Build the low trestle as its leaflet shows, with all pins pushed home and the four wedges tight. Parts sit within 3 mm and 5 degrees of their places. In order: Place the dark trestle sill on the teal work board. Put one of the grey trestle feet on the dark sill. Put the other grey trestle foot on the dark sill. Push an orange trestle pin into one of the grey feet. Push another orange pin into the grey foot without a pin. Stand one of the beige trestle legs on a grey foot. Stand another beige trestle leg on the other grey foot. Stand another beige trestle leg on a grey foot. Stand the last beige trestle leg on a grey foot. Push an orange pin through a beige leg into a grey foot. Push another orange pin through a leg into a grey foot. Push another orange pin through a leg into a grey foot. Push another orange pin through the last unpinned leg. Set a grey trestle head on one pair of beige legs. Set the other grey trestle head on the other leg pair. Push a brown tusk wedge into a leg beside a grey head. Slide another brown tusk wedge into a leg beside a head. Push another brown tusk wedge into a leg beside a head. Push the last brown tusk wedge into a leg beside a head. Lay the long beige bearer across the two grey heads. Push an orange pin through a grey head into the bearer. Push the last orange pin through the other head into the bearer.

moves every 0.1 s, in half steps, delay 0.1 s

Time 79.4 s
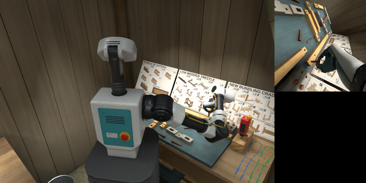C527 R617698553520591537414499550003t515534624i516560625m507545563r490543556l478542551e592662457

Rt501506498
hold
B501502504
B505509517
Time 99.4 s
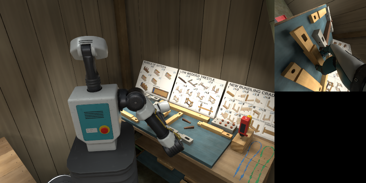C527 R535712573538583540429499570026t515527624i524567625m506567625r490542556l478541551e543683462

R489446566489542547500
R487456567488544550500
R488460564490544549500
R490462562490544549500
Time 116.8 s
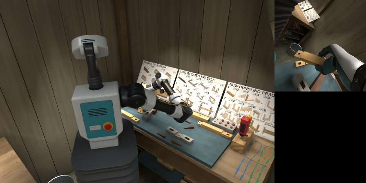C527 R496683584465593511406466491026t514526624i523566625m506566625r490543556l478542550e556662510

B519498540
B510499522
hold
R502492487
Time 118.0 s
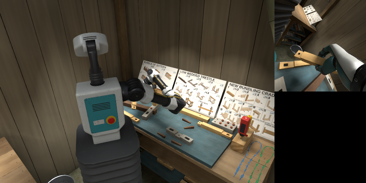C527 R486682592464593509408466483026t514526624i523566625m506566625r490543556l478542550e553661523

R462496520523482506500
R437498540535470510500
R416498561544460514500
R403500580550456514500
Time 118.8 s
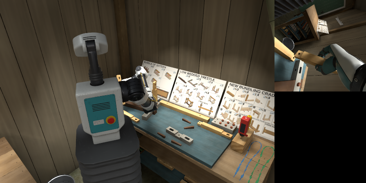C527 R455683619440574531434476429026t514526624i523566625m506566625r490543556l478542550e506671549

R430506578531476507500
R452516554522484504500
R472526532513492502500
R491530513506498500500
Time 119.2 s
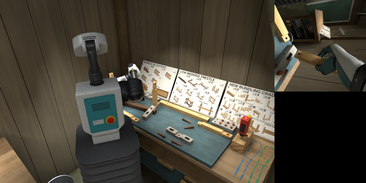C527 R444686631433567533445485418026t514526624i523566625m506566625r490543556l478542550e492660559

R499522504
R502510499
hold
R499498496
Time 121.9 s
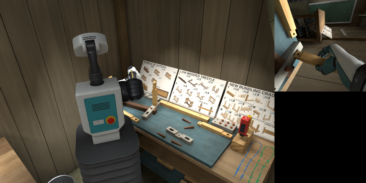C527 R444693634432565534446487417026t513526624i524566625m507567625r490543556l478542550e491657561

R506502486512500507500
R499496498498500499500
hold
hold
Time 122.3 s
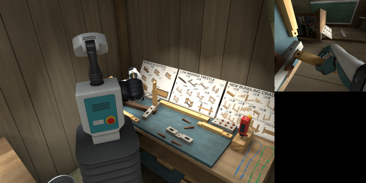C527 R445692633431563535446488417026t514526624i523566625m507567625r490543556l478542550e492657561

hold
R499498496
hold
hold
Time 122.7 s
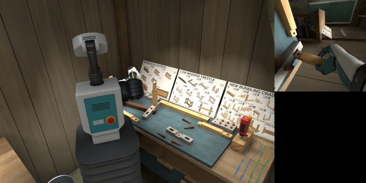C527 R444693634431564534446487417026t514526624i523566625m507567625r490543556l478542550e491657561

R499490496502500499500
R499484496500502500500
R500484492499504502500
R500488485495506506500
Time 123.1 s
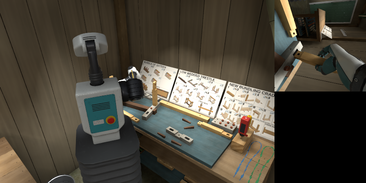C527 R444691634432564535446487417026t514526624i523566625m507566625r490543556l478542550e492659560

hold
R500494492499502502500
hold
hold
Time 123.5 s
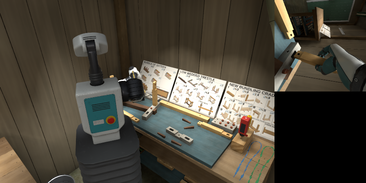C527 R444691632431563535444484419026t514526624i523566625m507566625r490543556l478542550e494661558

hold
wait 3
R497500497
R498504499499498498500
R498506499
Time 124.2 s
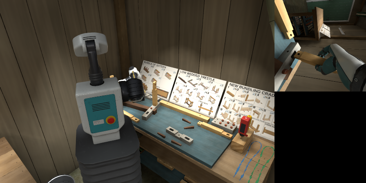C527 R444691632431563535444484419026t514526624i523566625m507566625r490543556l478542550e493661558

R498504499499496498500
R498502501
R497498505
R498498507t506537484
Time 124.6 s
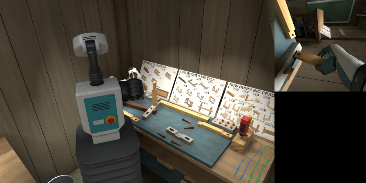C527 R444693633431564533446484418026t514526624i523566625m507566625r490543556l478542550e492658560

R497498505502502499500
R499498498507502502500
R503500491509500503500
R506500486512500507500
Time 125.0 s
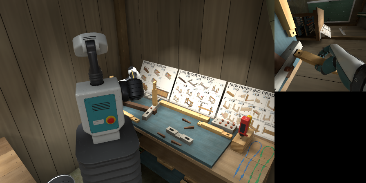C527 R444693634431563535445486418026t516526624i523566626m507566625r490543556l478542550e492659560

R505500484512500507500
R504500484512500507500
R504500484512500507500
R504500484510500505500
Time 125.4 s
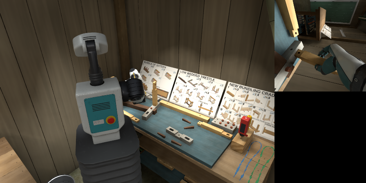C527 R445694632428557540446490417026t516526624i523567626m507566625r490543556l478542550e496666555

R504502484510500505500t503537485i498481493
R502502487510500505500
R502502485510500505500
R504502484510500505500
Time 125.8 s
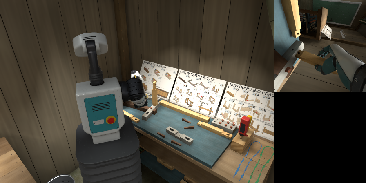C527 R446694629426552544446494416026t516526624i524566625m507566625r490543556l478542550e499670551

R504502484510500505500
R504502486510500505500
R504504486508500506500
R501504491
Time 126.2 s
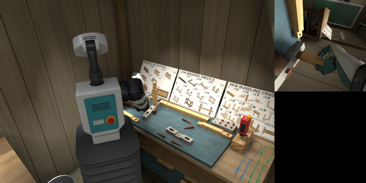C527 R447695627425546547446498416026t515526624i524566625m507566625r490543556l478542550e502674547

R498508494
R497508497
R497510497
R499510498
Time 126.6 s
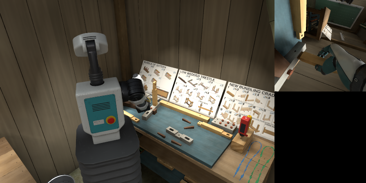C527 R447697627424544548446498416026t515526624i524566625m507566625r490543556l478542550e502674547

R499510498
R499508496
R499504496
hold
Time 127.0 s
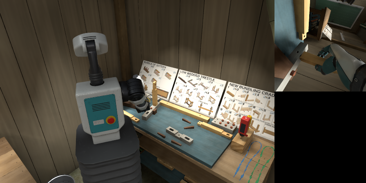C527 R447700627424544548446498416026t515526624i524566625m507566625r490543556l478542550e501674547

hold
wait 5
Rt502520494i498491497m499490496
Rt501500500i500499500m500499500
Rt500498500i500502500m500502500
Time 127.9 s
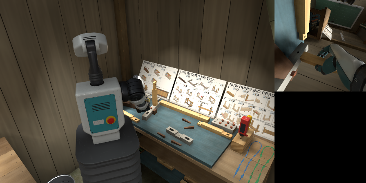C527 R447700626424544548446498416027t514524624i524567625m507567625r490543556l478542550e501674547

Rt500497500i501504500m500504500
Rt500491500i500510500m500510500r500499502l500499501
R498498499t501492500i500510500m500510500r500500504l501498505
Rt501496500i499505500m500505500r500499505l500499504
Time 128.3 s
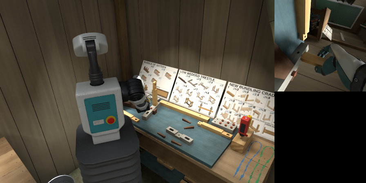C527 R448700627424545548446498416045t514516624i524576625m507576626r490543558l478541552e501674547

R497496497r500499503l500500504
Rt500501500m500498500r500497504l500499504
Rt500501500i500499500
Rr500499503l501499503
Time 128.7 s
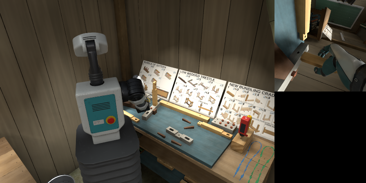C527 R447700626424544548446498416045t515517624i524577625m507576625r490540564l478539558e501674547

Rr500500502
hold
Rr500500501
R505492494
R513486488
R535476477
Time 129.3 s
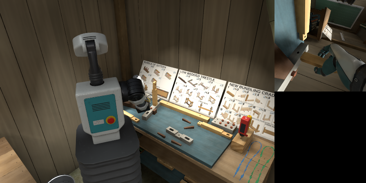C527 R449699626424544548446498416044t515517624i524576625m507576625r490540566l479539559e503675546

R548472460499500496500
R541492437495504478500
R520520416488510462500
R510532403483522451500
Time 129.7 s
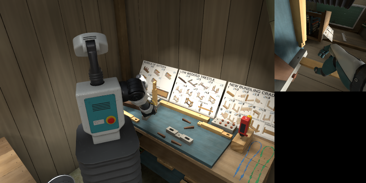C527 R457699615432556548443502418044t515517624i524576625m507576625r490540566l479539559e511681536

R517526399477532453500
R536512399471528465500
R552502405466518479500
R545516434472508490500
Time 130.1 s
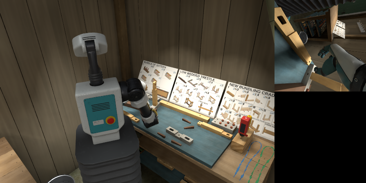C527 R464704596458578546431504428044t515517624i524576625m507576625r490540566l479539559e517688521

R523536466
R503532491494500500500
hold
R496500499500500500500
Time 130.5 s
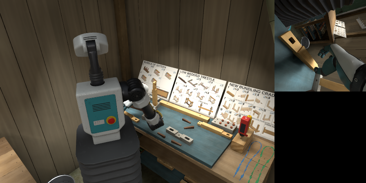C527 R467709591459582540430500429044t515517624i524576625m507576625r490540566l479539559e520688518

hold
hold
hold
hold
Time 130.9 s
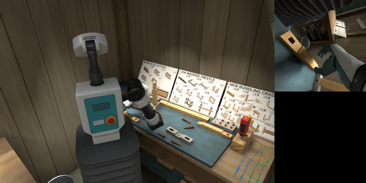C527 R467709591459582541430500429044t515517624i524576625m507576625r490540566l479539559e520688518

hold
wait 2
R496498501
hold
hold
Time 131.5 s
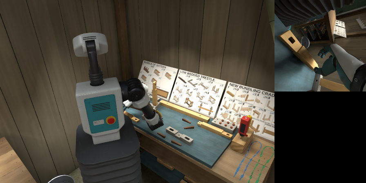C527 R467709592459582541430500429044t515517624i524576625m507576625r490540566l479539559e520688518

hold
R500522500
R501548502
R500556500
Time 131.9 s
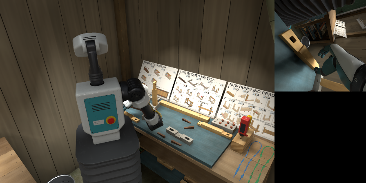C527 R467714592459582540430500429044t515517624i524576625m507576625r490540566l479539559e518689517

R498546501
R498530499
R499520498
R499508498
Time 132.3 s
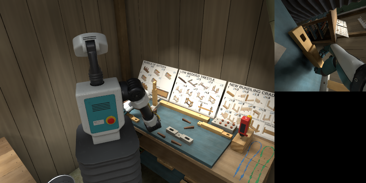C527 R467722592459582540430500429044t515517624i524576625m507576625r490540566l479539559e516690516

hold
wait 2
Rt500505500i500495500m500495500
hold
Rt500505500i500495500m500494500
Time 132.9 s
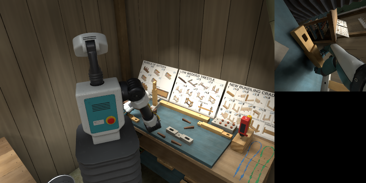C527 R467722592459582541430500429039t515519624i524574625m507573626r490540566l479539559e516690515

Rt500504500i500495500m500495500
Rt500504500i500495500m500494500
Rt500504500i500495500m500499500
Rt500501500i500499500m500499500
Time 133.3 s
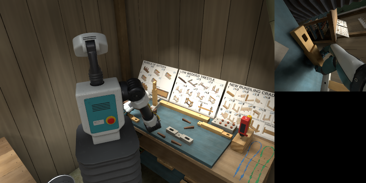C527 R467722592459582541430500429030t515523625i524568626m507568626r490540566l479539559e516690515

Rt501514496i499493498m499493497r500501499l500500499
Rt502528491i498487496m499485494r500500497l500500497
Rt504537485i497481494m499481492l501500497
Rr500500497
Rt504537485i498481493m499481492r500500497l501501498
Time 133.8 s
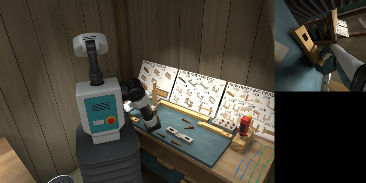C527 R467722592459582540430500429026t515526624i523567625m506566625r490540562l479539556e516690515

Rl500500498
Rr500500497l500500498
Rl500500498
R498496499
R498486499r500501498l500501498
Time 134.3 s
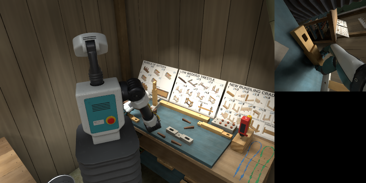C527 R467722592459582541430500429026t515525624i524566625m507566625r490540559l479540553e516690515

R499472498
R499442498498502501500
R501412498497506503500r499501499l500501499
R503380495488520508500
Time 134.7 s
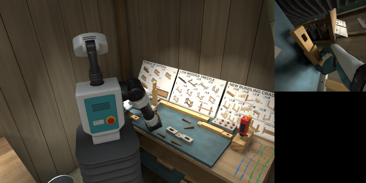C527 R467712592459582540428499430026t515525624i524566625m507566625r490541557l478541552e520689517

R505364490477534515500
R507356488470544519500r500502499
R509364487467548523500
R506386494466552525500
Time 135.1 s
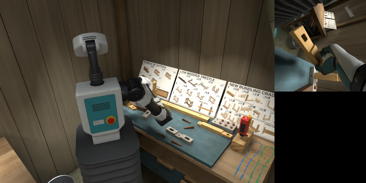C527 R469686590461584537414480454026t515525624i524566625m507566625r490543556l478541551e540677520

R502416501464554526500
R499450511464556526500
R500474519464556526500
R497490526466556525500
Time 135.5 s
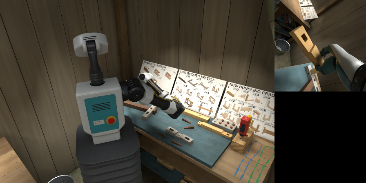C527 R470675591459586530409459495026t515525624i524566625m507566625r490543556l478541551e553666517

R497496530466556525500
R496498535466556525500
R496498541466556525500
R493498546465556523500
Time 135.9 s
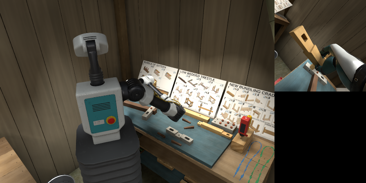C527 R470674598455586526424448538026t515525624i524566625m507566625r490543556l478541551e549672513

R492500550465556523500
R492498557463556524500
R491498561465556523500
R489498568465556523500
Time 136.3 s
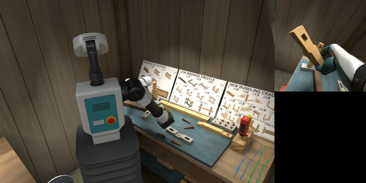C527 R469674609450584523453452574026t515525624i524566625m507566625r490543556l478541551e530684515

R488500571465556523500
R488500577463556524500
R487500581463556522500
R487502588463556522500
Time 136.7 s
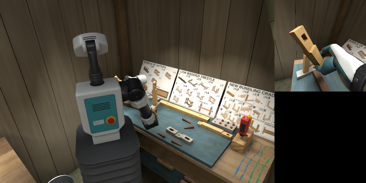C527 R467675624445580522492469595026t515525624i524566625m507566625r490543556l478541551e507689524

R485508595465556521500
R483516603465558521500
R481522608465556521500
R480528606467552521500
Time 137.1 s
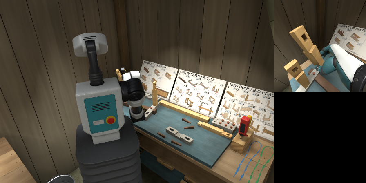C527 R464678644441577524532495595026t515525624i524566625m507566625r490543556l478541551e488682538

R481532602468548520500
R485538574477536513500
R492540542488522508500
R496534514
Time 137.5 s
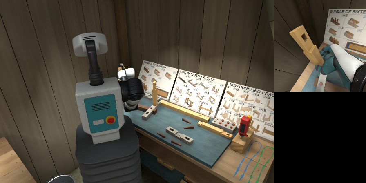C527 R461686660439575526553514583026t515525624i524566625m507566625r490543556l478541551e481672549

R498522501
R497510497
hold
hold
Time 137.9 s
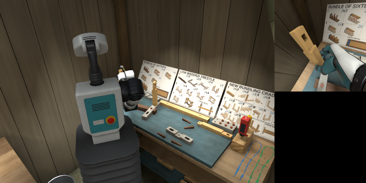C527 R461690660439575527554514583026t515525624i524566625m507566625r490543556l478541551e481672548

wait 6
R499496496
R501494496
hold
hold
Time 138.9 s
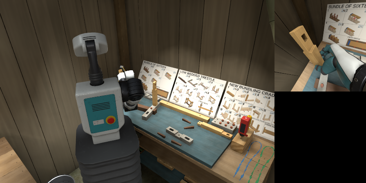C527 R461690660439575527554514583026t515525624i524566625m507566625r490543556l478541551e481672548

R499496496
hold
R499498496
R499500496
R499504496
R499506498
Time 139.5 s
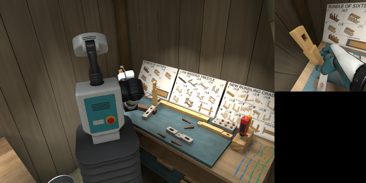C527 R461690660439575527554514583026t515525624i524566625m507566625r490543556l478541551e481673548

R499508498500498500500
R501506498
R501506498
R499502502
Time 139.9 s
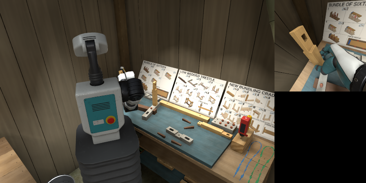C527 R462692660439575526553514583026t515525624i524566625m507566625r490543556l478541551e481673547

R497498505t503537484i498482494m499482493
R496494507
R497498505502500499500
R501500498507500502500
